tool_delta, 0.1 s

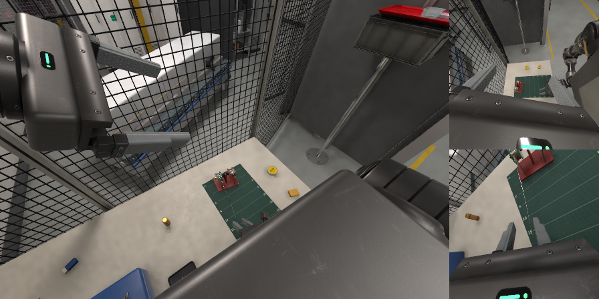R 63 735 208, -49 64 59, 87 34 35, 37. L -82 129 192, 65 53 54, 42 34 -84, 110. Camera 821, 0 77 64, 100 0 0

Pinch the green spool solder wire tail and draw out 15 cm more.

R500500489500500500533 L500500500
